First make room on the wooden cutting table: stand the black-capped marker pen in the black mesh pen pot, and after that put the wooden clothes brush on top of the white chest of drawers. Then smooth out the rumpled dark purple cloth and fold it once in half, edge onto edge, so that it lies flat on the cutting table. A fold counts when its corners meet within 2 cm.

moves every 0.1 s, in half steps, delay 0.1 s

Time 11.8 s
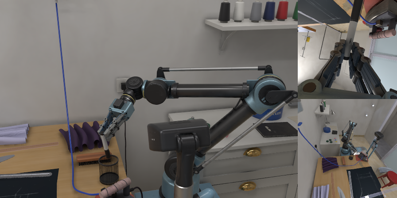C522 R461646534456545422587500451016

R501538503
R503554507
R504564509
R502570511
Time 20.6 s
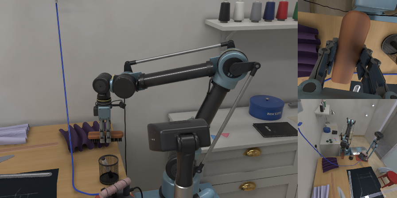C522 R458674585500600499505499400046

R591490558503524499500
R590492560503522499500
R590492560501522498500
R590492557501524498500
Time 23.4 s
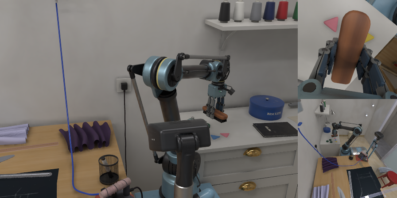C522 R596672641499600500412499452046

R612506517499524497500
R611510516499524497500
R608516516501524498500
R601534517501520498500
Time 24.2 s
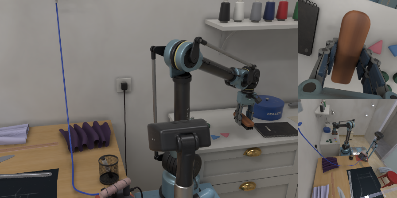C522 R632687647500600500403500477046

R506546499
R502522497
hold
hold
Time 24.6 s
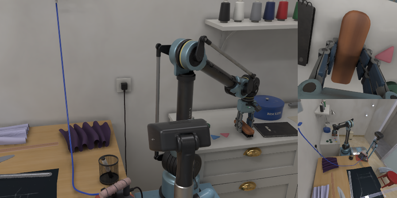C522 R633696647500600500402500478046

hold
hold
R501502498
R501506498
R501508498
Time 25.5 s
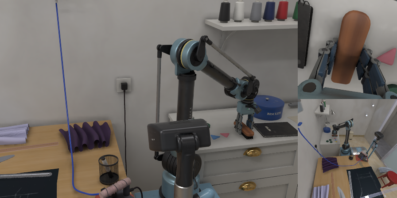C522 R633699647500600500402500478046

R501506498
R501498498
hold
hold
hold
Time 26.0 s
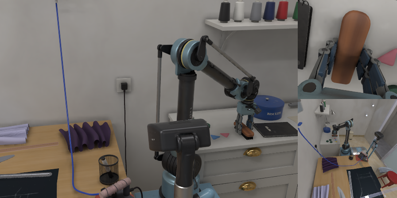C522 R633699647500600500402500478046

hold
hold
R501498498500500500524
hold
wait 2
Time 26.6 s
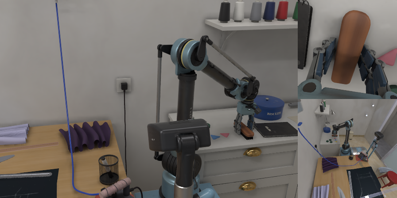C522 R633699647500600500402500478069

R499492497
R499474497
R499452497
R493426496
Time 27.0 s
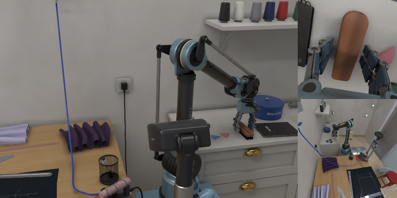C522 R633695647500600500402500478070

R480410494
R457410489
R433422486
R413446480
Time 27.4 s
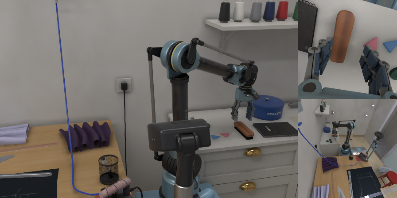C522 R624676646501600500402500478070

R401468480
R395484479
R391490478
R391494478
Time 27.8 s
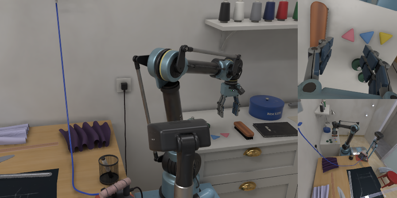C522 R605671642501600500402501478070

R392494476
R392494476
R392494476
R392494479
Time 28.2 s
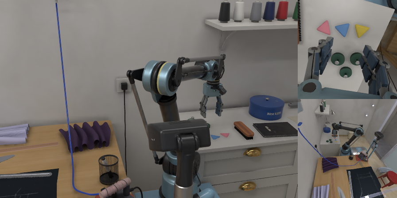C522 R582670639501600500402501478070

R392496479
R391494478
R394496477
R397496480
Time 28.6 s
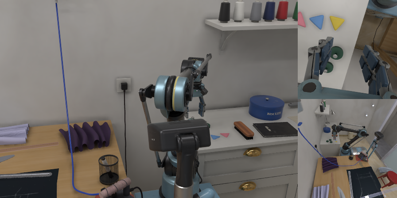C522 R559669635502600500402501478070

R400496482
R402496483
R405498482
R406498483
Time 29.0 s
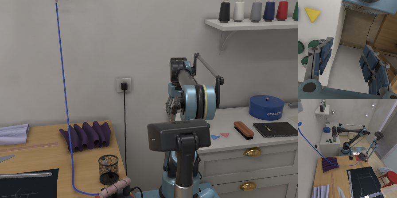C522 R535668631502600500402502478070

R405498485
R401498484
R399498483
R395498483
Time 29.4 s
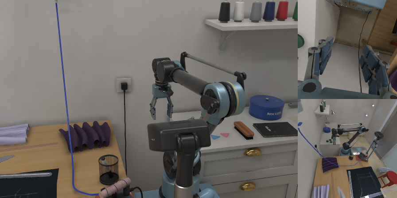C522 R517668629501600500402501478070

R392500484
R389500484
R389500484
R389500484
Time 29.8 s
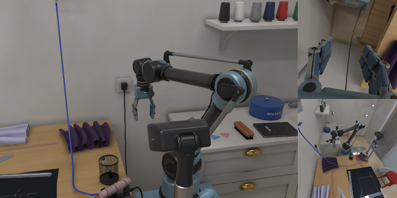C522 R491668626501600500402501478070

R388502486
R391502485
R395502486
R409502487
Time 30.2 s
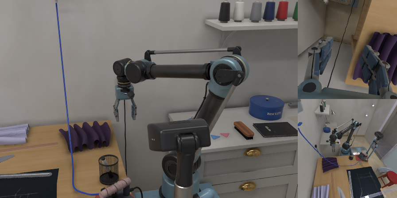C522 R468669623501600500402501478070

R433502490
R457500494
R479500496
hold
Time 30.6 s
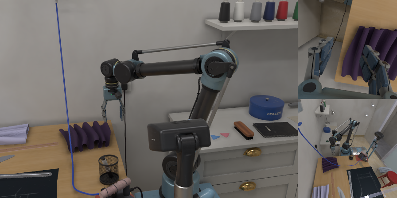C522 R458669623500600500402500478070

hold
R495508508500502500472
R486522522500504500500
R478536538500506500500
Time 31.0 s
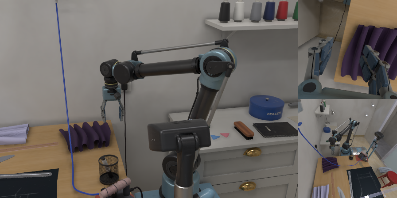C522 R457672625500600500402500479058

R476548546500508500500
R476556546502508501500
R478558538502508501500
R485556528
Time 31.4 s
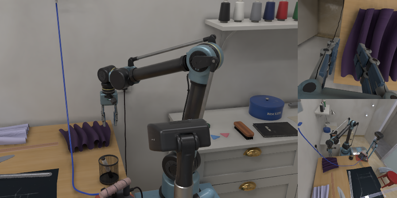C522 R452682634500600500401499484042

R490552520501502498500
R494546510
R495542504
R497536501
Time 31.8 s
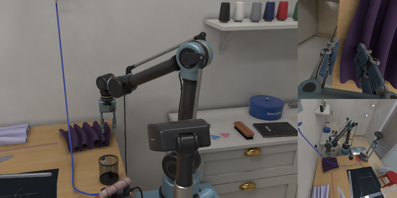C522 R450695638500600500401500486042

R500528500
R500514500
hold
R499498497
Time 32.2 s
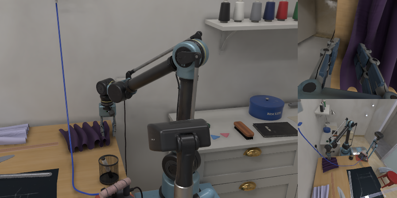C522 R450699639500600500401500486042

hold
hold
hold
hold
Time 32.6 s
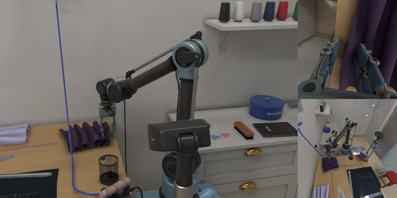C522 R450699638500600500401500486042

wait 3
R501498498500502500460
R501498498500502500460
R499498497500500500460
hold
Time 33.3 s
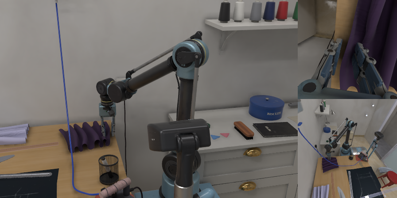C522 R450699639500600500401500487008

R499496497
R499482497501496503500
R499462494500492504500
R499434490497484508500
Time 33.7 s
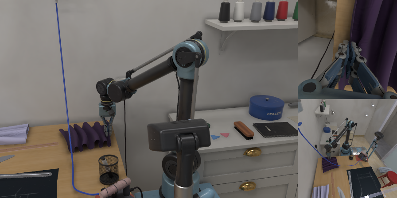C522 R450698638500600500401500485002

R499412487495478511500
R498398480496474514500
R498394473494470513500
R501394465492466512500
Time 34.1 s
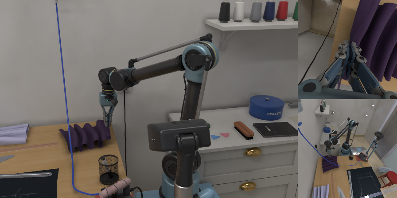C522 R449681636493600497405492471002

R501398461492466512500
R502404452492464509500
R501410446490462508500
R503416443490462508500
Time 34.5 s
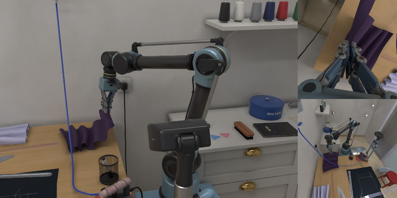C522 R450657627487598488417482446002

R504422441490464505500
R505426437490464505500
R505426437490462505500
R506426438490462505500
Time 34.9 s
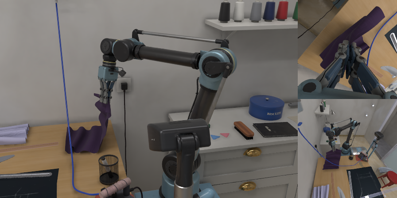C522 R451641614487597478435475428002

R505426437491462504500
R504426438491462504500
R504426438490462505500
R504428438488464504500
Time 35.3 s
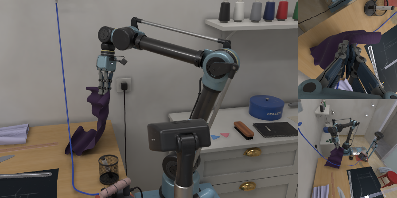C522 R452627603491595470455470416002

R505426437488464504500
R505426437490462505500
R505426437490462505500
R505426437491462504500
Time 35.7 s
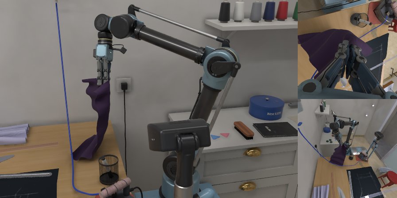C522 R453610589498592462483462409002

R504426438491462504500
R504430441490464505500
R505434444488466504500
R503448454492474502500
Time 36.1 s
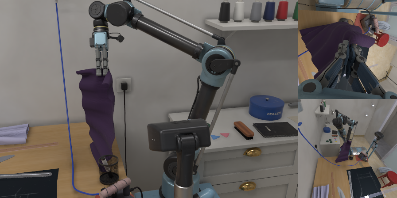C522 R454594577506590456509456411002

R501464468494482501500
R500480481
R499492490497496501500
hold
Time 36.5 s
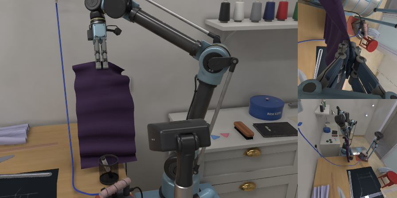C522 R455588571510588454519453414002

R499500497
hold
hold
hold
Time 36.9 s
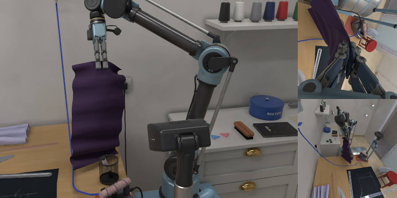C522 R454588571510588454520453414002

hold
hold
hold
R497514508
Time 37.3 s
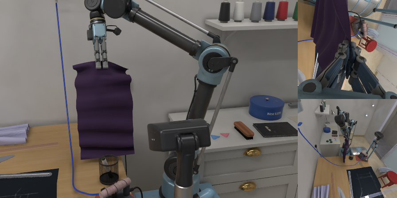C522 R454588571510588454520453414002

R493532522
R488552537
R483566549
R480574558
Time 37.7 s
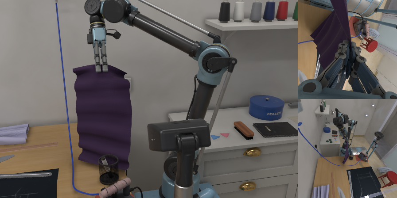C522 R453595576510588454520452414002

R479576563
R477576566503498499500
R476574568503496499500
R475572569
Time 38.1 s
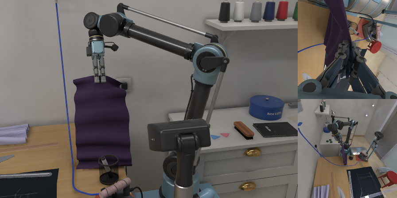C522 R448613592511588453520452414002

R474570571502496501500
R475570569
R475570569503496499500
R473570568504496500500
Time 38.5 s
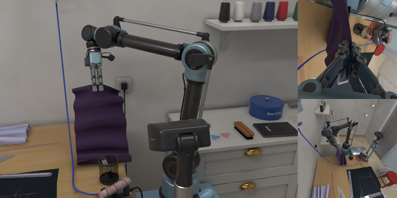C522 R444627606512588453522452415002

R470572569504496500500
R472572567504496500500
R470574566506496502500
R468574562510494504500
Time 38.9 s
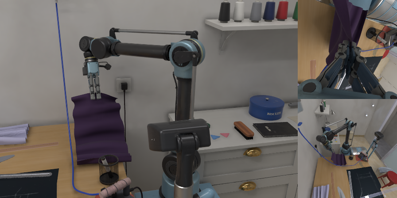C522 R437645623513589455524454415002

R466576561511494505500
R465576558513494506500
R462578556513494506500
R461578554516494505500
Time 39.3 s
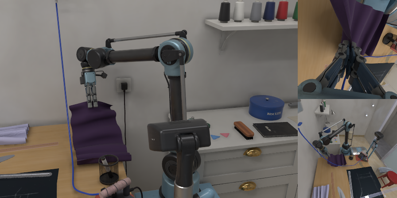C522 R430662637512592463529461413002

R460578553517494506500
R458578551519494507500
R458578551519494507500
R460572553521494508500
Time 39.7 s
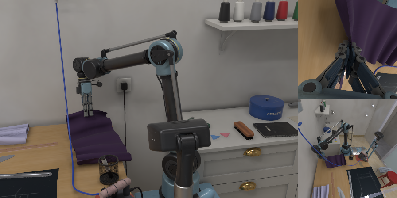C522 R422678647510596472534471411002

R461562554524494511500
R464546553526496512500
R469532549526498512500
R478518538522498509500
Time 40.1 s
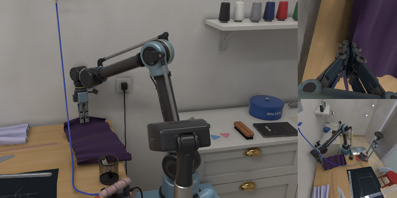C522 R414692659505599488539487409002

R484510525517498506500
R492504512
hold
R501496498
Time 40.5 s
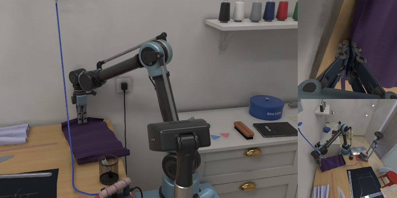C522 R411695666500600500540500408002

hold
hold
hold
hold
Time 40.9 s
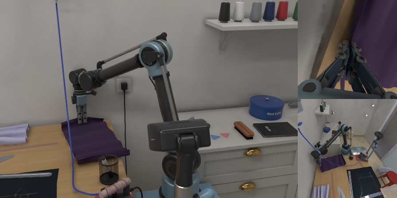C522 R411695666500600500540500408002

hold
hold
hold
hold
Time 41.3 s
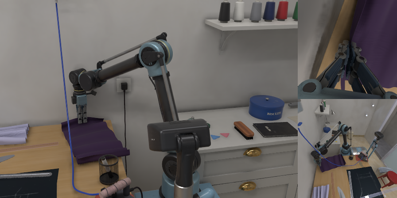C522 R411695666500600500540500408002

R501498498502500501540
R501498498502500501540
R499498497500500500540
R498498499500500500522
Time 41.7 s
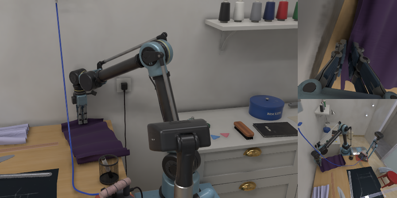C522 R411695666500600500540500408024

R500496500
R501482498
R500464496
R505442484500492500500
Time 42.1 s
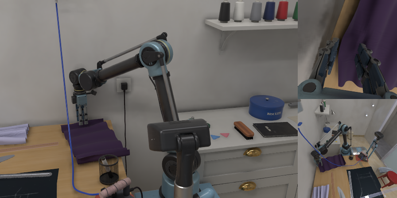C522 R411693666500600500540500408046

R513426473500482500500
R523440448500470500500
R531466429500458500500
R535486418500452500500
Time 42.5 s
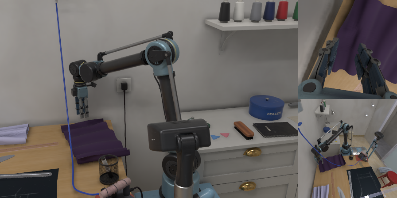C522 R413681660500600500551500414046

R537496419500450500500
R537500419500450500500
R536500421498450499500
R534500420498450499500
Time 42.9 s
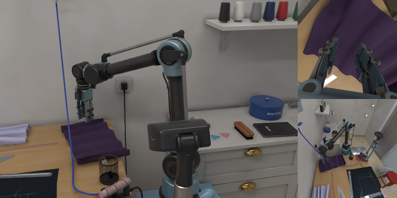C522 R422680641500600501581501442046

R534500420498452499500
R537498419499452502500
R537498419499450502500
R537500419498450499500
